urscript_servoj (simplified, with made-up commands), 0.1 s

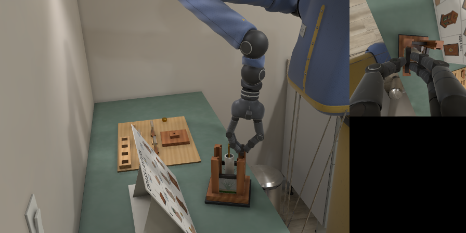R joints 104 -4 -111 129 -67 -10 -123, 429 168 203, 13 7 -99, 95 -29 10, 7, tips 0 -15 176, 15 14 178, -15 14 178. Torso joints 878. Base. Camera 707 1293 850, -4 -91 -41, -100 7 -6
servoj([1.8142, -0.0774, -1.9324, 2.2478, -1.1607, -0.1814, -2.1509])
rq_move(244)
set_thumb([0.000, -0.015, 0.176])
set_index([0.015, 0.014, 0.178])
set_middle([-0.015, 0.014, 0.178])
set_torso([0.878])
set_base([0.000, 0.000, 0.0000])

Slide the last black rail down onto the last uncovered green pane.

servoj([1.8113, -0.0756, -1.9352, 2.2441, -1.1586, -0.1839, -2.1587])
rq_move(255)
set_thumb([0.000, -0.002, 0.170])
set_index([0.015, 0.004, 0.173])
set_middle([-0.015, 0.003, 0.173])
set_base([0.000, 0.000, -0.0002])
